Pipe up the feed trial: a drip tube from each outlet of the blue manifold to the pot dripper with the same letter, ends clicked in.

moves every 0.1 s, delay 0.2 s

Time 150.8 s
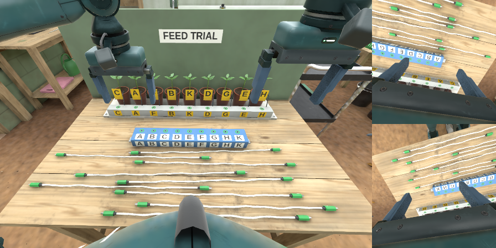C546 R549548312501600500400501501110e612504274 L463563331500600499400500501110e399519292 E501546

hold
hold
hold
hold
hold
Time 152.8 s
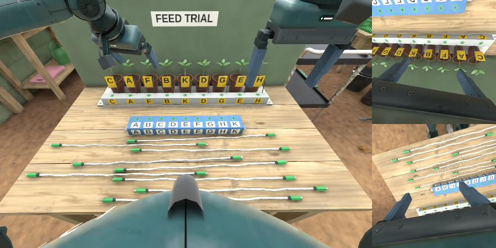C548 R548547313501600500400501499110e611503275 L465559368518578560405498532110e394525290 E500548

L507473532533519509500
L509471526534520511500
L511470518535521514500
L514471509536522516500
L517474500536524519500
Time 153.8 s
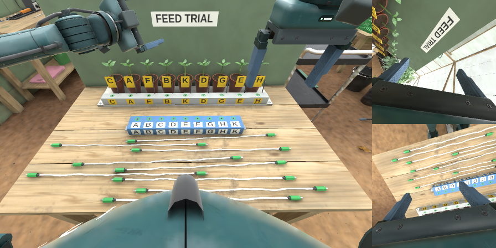C548 R548547313501600500400501499110e611503276 L480535378566504575478406525110e388532285 E500548

L516526461531527534500
L509538460528527536500
L501547460526528537500
L491554461523528538500e495495493
L479559464520528539500e495496493
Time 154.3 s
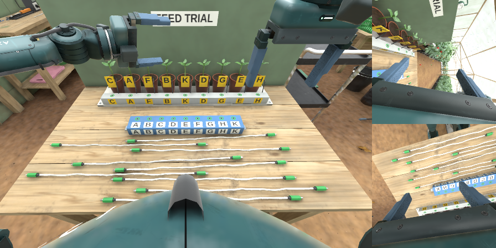C548 R548547313501600500400501499110e611503276 L487551357589524539538414465110e385529281 E500548

L468562469517527539500e496496494
L457561473514527539500e496496494
L447557477511526539500e496494493
L439550481509524539500e497495494
L434542485507522538500e497495494
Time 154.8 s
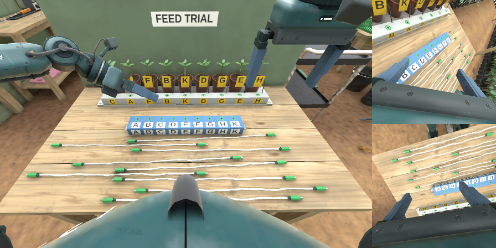C548 R548547313501600500400501499110e611503276 L470580341570570514553463423110e382528278 E500548

L430534488504520537500e497496495
L428526490502518536500e497497495
L429517492500516534500e498498496
L432508493499514533500
L435501494498511531500
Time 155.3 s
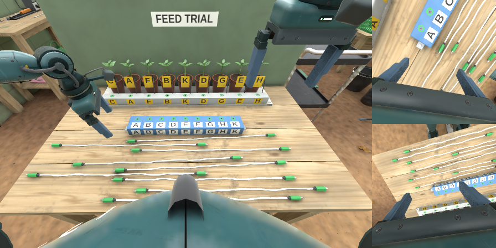C548 R548547313501600500400501499110e611503276 L429600333507600504527502404110e380526274 E500548

L440496495497509529500
L446492496497508526500
L453488497497506524500e498500497
L459486496497505522500e498501497
L465486496497503519500e499500498
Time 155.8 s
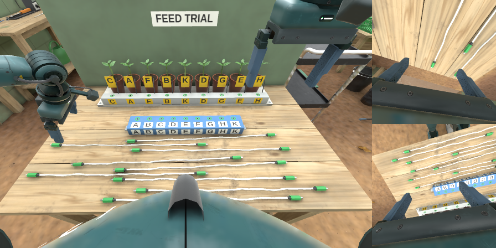C548 R548547313501600500400501499110e611503276 L398597330457590502507505400110e378525271 E500548

L471486496497502516500e499499498
L476486497498502514500
L482488497498502511500
L487492498498501508500
L491495499499500506500
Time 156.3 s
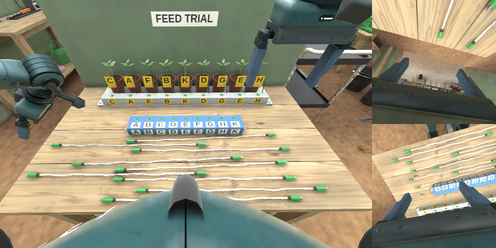C548 R548547313501600500400501499110e611503276 L383590328433574500501501400110e378525270 E500548

L495497500
hold
hold
R498505502501503499460 L500501500500500500460
R495511503503507497460 L500503500500500500460
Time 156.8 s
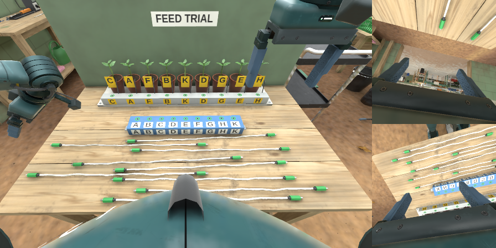C548 R548547313501600500400501499110e611503276 L380588328429571500501500400110e378524270 E500548

R490519505506513495460 L500506500500500500460
R486527508508519492460 L500508500500500500460
R483534511510523490460 L500510500500500500460
R481539512512526489460e463487523 L500512500500500500460
R480540511513528489460e454488525 L500512500500500500460e500507502
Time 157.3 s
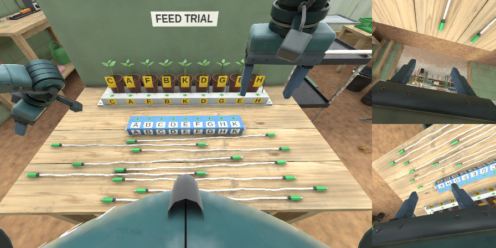C548 R542559317514599510405511528069e603500282 L380591328429571500501500400072e378525270 E500548

R480539510513528489466e447493527 L500512499500500500463e499509502
R480540510512528490500e443501528 L500512499e499510501
R480540510512528490500 L500512500e499509501
R479541510512528489500 L500514500
R478541509512527489500 L500515501
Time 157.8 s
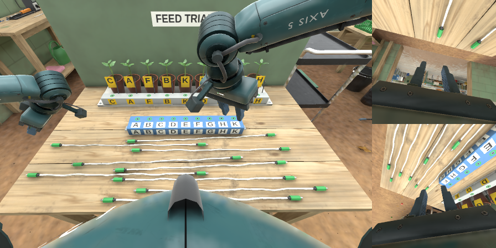C548 R532579322539590517431517570028e581497294 L380597328429570500501500400032e378529271 E500548

R478542509512526490500 L500517501
R478543509512525490500 L500518500
R479539507511522491500e456547511 L500518500
R482532506509518493500e471550509 L500515500
R488523505506513495500e484541506 L501510500e500509501
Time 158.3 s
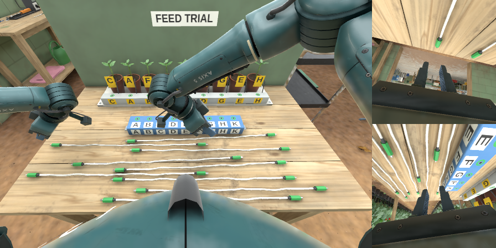C548 R520603327565575509479506598026e543518305 L380607328429571500501500400026e379533274 E500548

R492515503504509497500 L501506500e499509500
R496508501 Le499505499
R499503500501501500500
L500500500
hold
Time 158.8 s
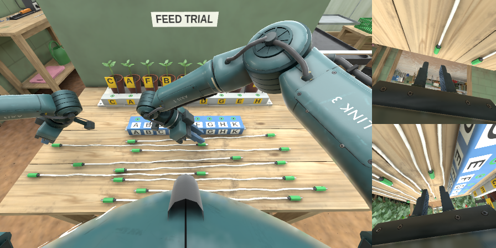C548 R516611329570571504494500600026e537531307 L380611328429571500500500400026e379536275 E500548

R500500500500500500497
R501503501 L500504500
R502508501500501500500 L500508500
R502513501500503500500 L499514500
R503517502500503500500e502518502 L499517499
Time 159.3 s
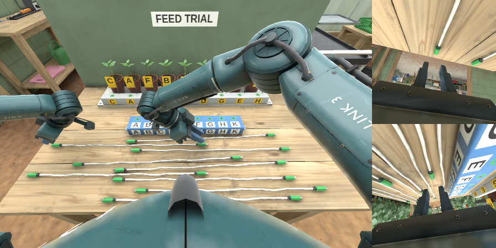C548 R516612329570571504495500600023e537532307 L380612328429571500500500400026e379537275 E500548

R503518501500502500500e503522503 L500518499
R502516501500502500500e503519502 L500516500
R501512500e501508500 L500512500e501509501
R500508500500500500477e499506500 L500508500500500500474e499510498
R499504500 L500504500
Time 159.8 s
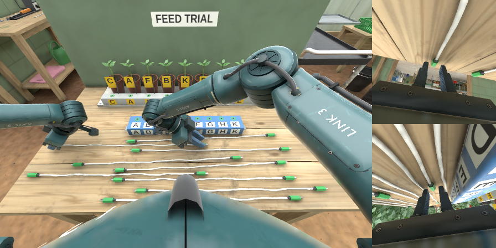C548 R517621329571571501499500600023e538540308 L380621327429570500500500400026e380541277 E500548

hold
hold
hold
hold
R500500500500500501500 L500500501500500499500
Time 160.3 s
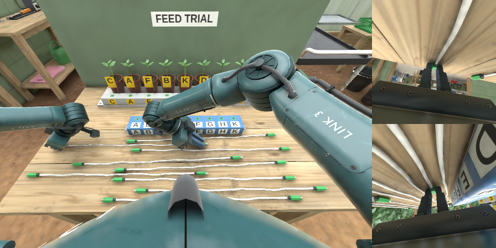C548 R517621329571571501499500600012e537541308 L380622327429570499501500400011e380542277 E500548

R500497500500500504500 L502497501500500496500
R500493500500500508500 L505492501500500492500
R503487501500501514500 L513486501500500486500
R507482502500502520500 L523482502501499479500
R515478502500503527500 L535477503501497473500
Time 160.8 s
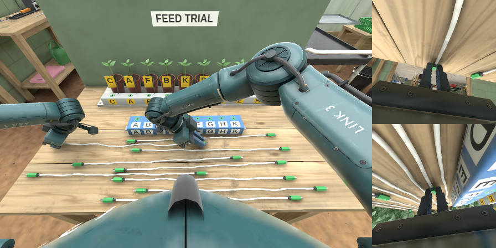C548 R518619329562579501499499600012e545536309 L383619328438579499501500400011e378540273 E500548

R521475503501504531500 L546475504501497469500
R527474503502505532500 L555475506502495468500
R530475504502507531500 L560476507503493469500
R532478504503509529500 L563478507503492471500
R532480505504510526500 L565480507504490474500e503497505
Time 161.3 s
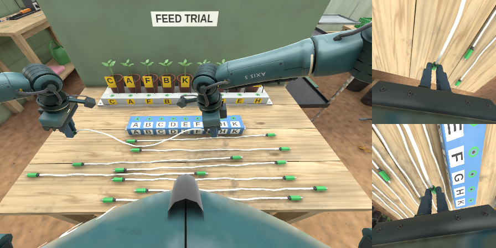C548 R529606331511599501508498600012e588526303 L408606331489599500510501400011e375537268 E500548

R532481505504511524500 L566482507505488476500e504497507
R532482505505513522500 L566482507506487477500e504500507
R529484505506516520500 L564481509506485478500e505501509
R527485505507518519500 L560479512507482480500e505501509
R524486506508521518500 L556476515509479481500e506497509
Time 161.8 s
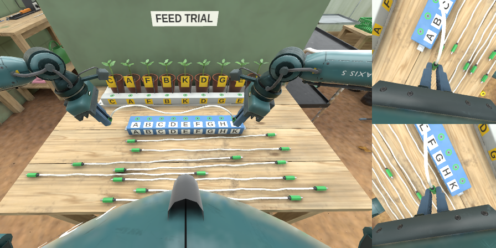C548 R546596333469594513532498595012e620531279 L444595335531594512533502406011e377537271 E500548

R521488506509524517500e523511457 L551474518511476483500e508496512
R518489508510525515500 L547473522511474485500
R515492509510525513500 L543474525510474487500
R510498510507523510500 L540481531508477489500
R504501513505519507500 L537488538506481491500
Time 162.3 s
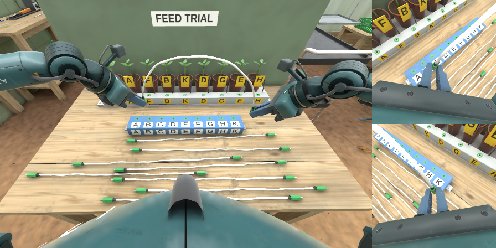C548 R556589337455577546570498572012e632536258 L471581346543578546571502430011e383534280 E500548

R498506516503514504500 L533499545503486495500
R493510518502509502500 L529507549502490498500e541504534
R492513518501506501500 L525515547501493499500e540507529
R491514517500504500500 L522523543500495500500e538512524
R491515516 L519529538500497500500e534516519
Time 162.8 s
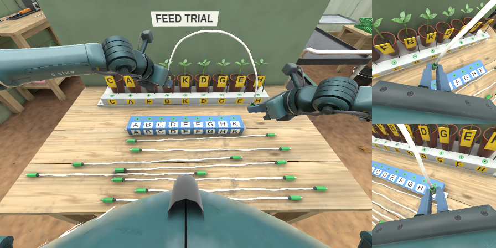C548 R556592345462571560584500554012e631538261 L488581366537571560585500448011e399535295 E500548

R492516514500501500500 L516532534
R494515512 L512532528
R495512510 L510528522
R496509507 L506521516
R497505505 L503513511
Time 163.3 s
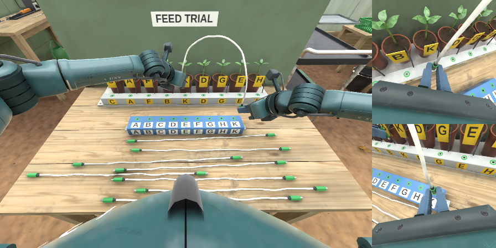C548 R551601353464571561586500551012e625540272 L498597385535570561587499451011e420545306 E500548

R498502502 L501507505
hold
hold
hold
hold
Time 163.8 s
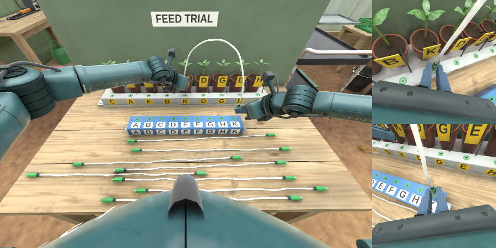C548 R550603354464571561586500551012e624541274 L499600388535570562587500451011e423547307 E500548

R500502500 L500502500
R498505500 L501504500
R497508499 L502508500
R497510499 L502510500
R497511499 L502510499
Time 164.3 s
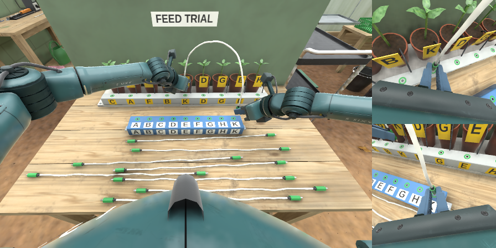C548 R550604354464571561586500551012e624542274 L500602388535571562587500451011e423548307 E500548

R499510500 L501509500
R500512499499500499500e497502504 L500510500499500500500
R501514498498500499500e497499505 L500511499499500501500
R503517498496501498500e497502505 L500514499498500501500e506503502
R503523496495501497500e496506505 L498519499497500502500
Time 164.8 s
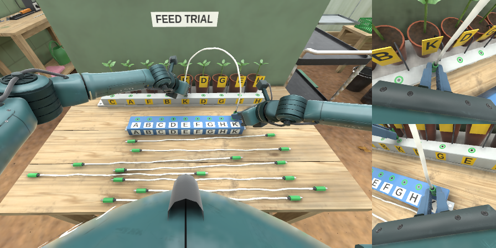C548 R549610354464571561586500551012e623544276 L500607388535571561587499451011e424551307 E500548

R504526495494500497500 L498525498495500503500
R504528495493500497500 L498531498494499504500
R504529495 L497534497493499504500
R504528495492501497500 L497536497492500504500
L497533497
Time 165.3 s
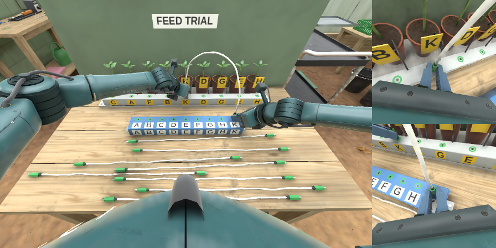C547 R549612355464571561586499552012e623545278 L501609390535571562587500451011e427552309 E500548

R504524495 L497532497
R503521496493501497500 L497528497494499504500
R503517497495501498500 L497523498495499503500
R502510499497501500500 L498515499497500502500
R501503500499500501500 L499506499499500500500
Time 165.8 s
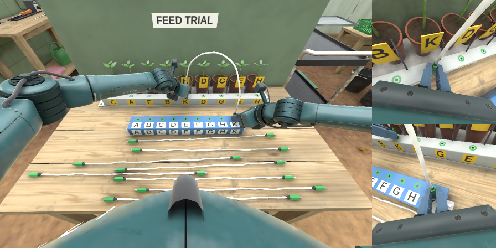C548 R549612355465571561586499551012e623545278 L501609389535571561587500451011e426552308 E500548

R500499501500500500500 L499501500500500500500
R500496502501500500500 L499497500501500499500
R500495502 L500496500
hold
hold
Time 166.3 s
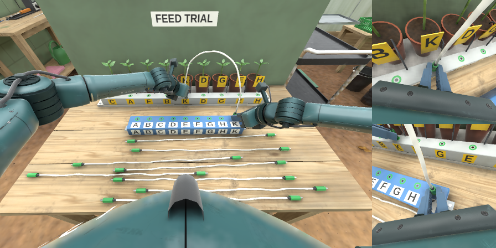C548 R549611353464571561586500551012e623545275 L500609388535571562587500451011e425551307 E500548

R500495502502500501514 L500496500501500500514
hold
hold
hold
R501499499 L498502498
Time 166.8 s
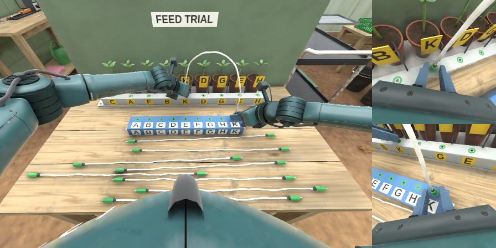C548 R549610354463570562586500551026e623545276 L501608388535570562587500451025e425551307 E500548

R502496496 L496500494
R503490493 L493499488
R505484491 L489498480
R507478488 L483496470
R509473486499499498500e509485483 L478494461499500501500e462493485
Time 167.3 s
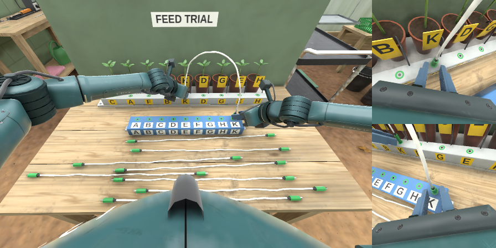C548 R550606351463570562586500551026e625543272 L497607383535570562587500451025e419551305 E500548

R509473484498498496500e510484483 L475489455498501502500e461487483
R510475482497496494500e508487483 L473484451497503504500e461484480
R512481481496494490500 L473481451496505508500e466479480
R513488481495491487500 L474481454494507511500
R514495482493489483500 L476485458492509515500
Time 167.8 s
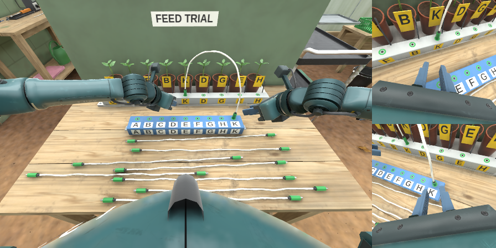C548 R556592343467575557583494556026e630536263 L484600359533574558585504447025e399543295 E500548

R515502483491488480500 L477491462490511519500
R516506485490486477500 L478497466488513522500
R517510487490484475500 L480503469486514525500
R518513489489483474500 L481508472485515526500e515480509
R519514490489484474500e486487522 L480509475485516527500
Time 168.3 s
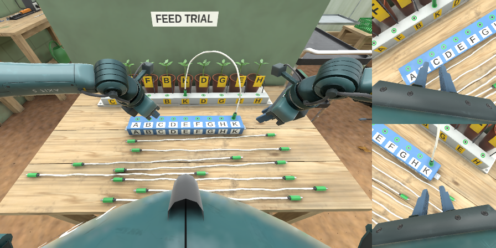C548 R564593334488592538560476577026e628532266 L472596339513592538568520429025e395532292 E500548

R519514493489484474500 L480510479485516527500
R518515498489483473500 L480512484485516527500
R518519503489483473500 L480516490486515527500
R518521508489483474500 L480519496486515526500
R517522511489483474500 L481521501486515525500
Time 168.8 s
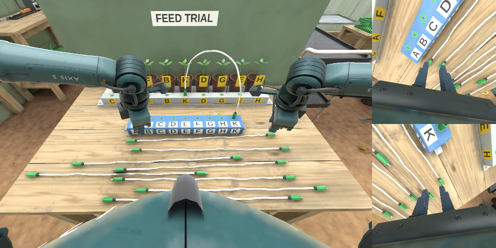C548 R575601331527594520519475595026e619526279 L461601329473595514531522408025e407526299 E500548

R517522514490483473500 L482522505486515525500
R515520515491485475500e472513528 L483521506488513523500
R513517513492487480500e476516522 L486518506490511520500
R510513510493490485500e482510515 L490513505493509515500
R506508507496493489500e487506510 L493509503495507510500
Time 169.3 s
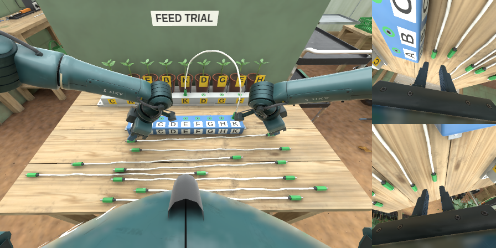C548 R583612338561577517482493598026e604531295 L451612331437577504500505400025e424532307 E500548

R503505504498496494500 L496505502497504505500
L498502501499501502500
hold
hold
R500504500500501500500 L500504500500502500500
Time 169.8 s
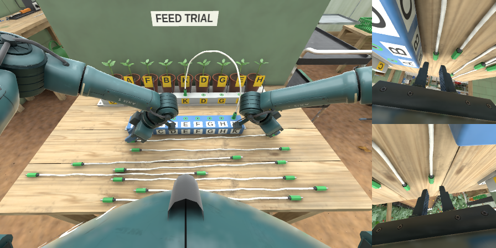C548 R585614340568571518475500597026e600533298 L449615332429571505493500400025e428534308 E500548

R500508500 L500508501500503500500
R500513500500501500500e500512501 L500512501500503500500
R501515500e502518500 L500514501500503500500
R501513500e503515499 L500513500
R500508500500500500475e499506501 L499508500500500500475
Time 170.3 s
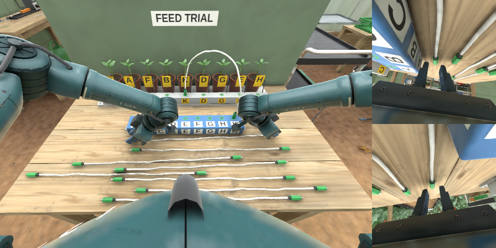C548 R585619340569571517476500597026e600537298 L449619332430571508488500401025e429536308 E500548

Re499503501 L499504500
R500501500
hold
hold
hold
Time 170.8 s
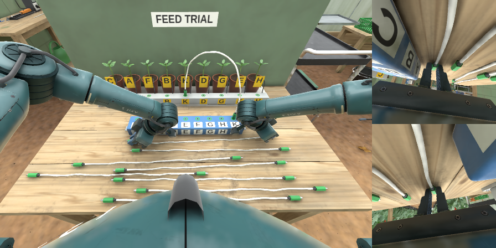C548 R585622340569571517476500597012e600540298 L449622332430571508489499401012e430538309 E500548

R500500500500500501500 L500500501500500499500
R498497500499500504500 L501497500500500496500
R496493500498500508500 L502493500500500491500
R491486498497501515500 L502486498499500485500
R486481496496502521500 L501481496498499478500
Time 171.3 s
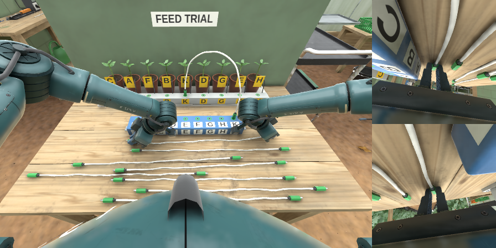C548 R584620340564575516476500597012e602539297 L449621332434575508488500401011e426536308 E500548

R479476494495503527500 L500476493497497472500
R473474492494505531500 L499474492497495468500
R468474490495507533500 L498474490499493467500
R464475489496510533500 L497475488500491468500
R460476488498513532500 L497476487501488469500
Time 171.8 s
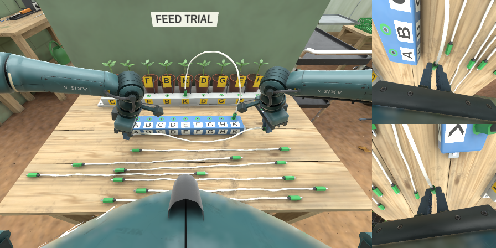C548 R572608337520598505484498599012e615534285 L449608329480598502496501400011e397530293 E500548

R457477488500516531500e515502481 L498477488502486470500
R454477490501518528500e511501485 L499479490504483472500e463510450
R451477494502520526500e507502490 L501481493505481474500e472508454
R448477502504522523500 L504483501506480478500
R447477510505524519500 L506487508507478482500
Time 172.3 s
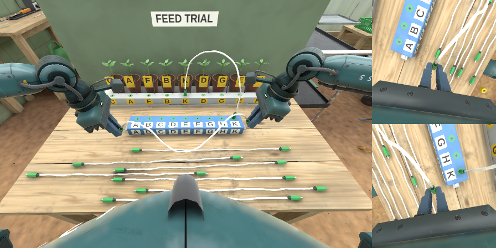C548 R548595331467594508517497599012e622535277 L449596323533594511526502403011e375534267 E500548

R444478518506525516500 L509490514507477485500
R443478524507526513500 L510493519507476487500
R444478527507527512500 L510494521508476489500
R445480529507526511500 L510495521508476490500
R450485534506523509500e453494536 L510498521506479491500
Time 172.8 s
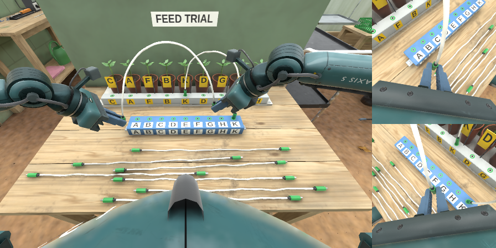C548 R518583341453579538561498579012e612533288 L453591331545579541565503424011e371537260 E500548

R455492541505520506500 L510501522504482493500
R462500547504515504500 L510506522503486495500
R467507550502511502500 L510509521502490498500e511502523
R473515549501508500500 L509513519501493499500e511502522
R476522545501506499500 L509514517500495500500
